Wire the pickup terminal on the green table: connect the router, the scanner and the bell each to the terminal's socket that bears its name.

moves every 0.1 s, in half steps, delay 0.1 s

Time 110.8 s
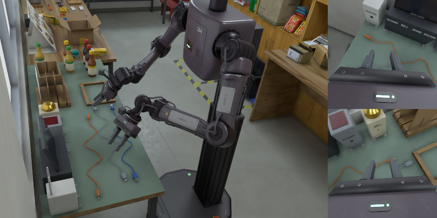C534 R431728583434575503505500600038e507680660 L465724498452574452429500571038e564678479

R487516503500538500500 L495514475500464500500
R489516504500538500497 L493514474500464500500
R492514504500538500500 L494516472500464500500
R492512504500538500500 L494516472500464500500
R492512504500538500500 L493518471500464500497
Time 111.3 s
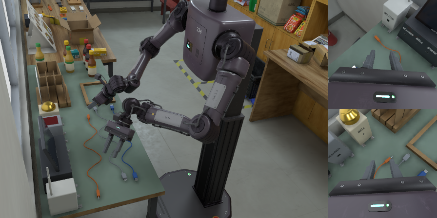C534 R427733584439575526540500592036e494678648 L463729491471574439409500542038e550675482

R495514503500538500500 L491518470500464500500
R495512503500536500500 L490520468500464500500
R496512505498536499500 L489520466500464500500
R496512505498538499500 L488524464500464500500
R496510505500538500500e495500434 L485526459500464500500
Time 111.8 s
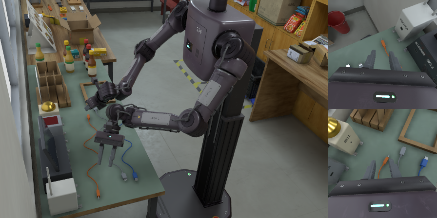C534 R425737586452575546570500572035e490677634 L459735481494574433400500509035e541677492

R497510503500538500500 L483530455500464500500
R499510502500538500500 L485528459500470500500
R497510503500538500500 L488524467500478500500
R497508503500536500500 L494512482499488502500
R499508502500536500500 L501502496
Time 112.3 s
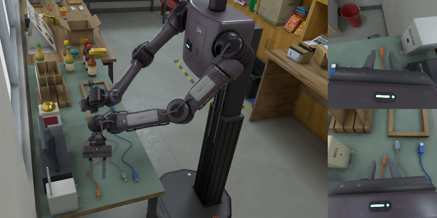C534 R423741586472575560591500542035e489676618 L455742472511574433401500484035e531675506

R500506500500532500500
R503504500500524500500
R503502503500512500500
hold
hold
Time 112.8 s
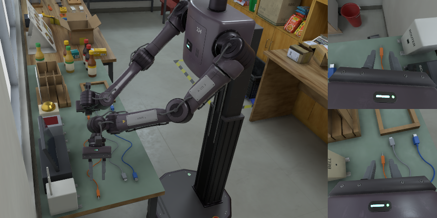C534 R423742586484575564597500525035e490674609 L455742472511574433401500484035e531675506

hold
hold
R503496500
hold
R503494500 L503496500
hold
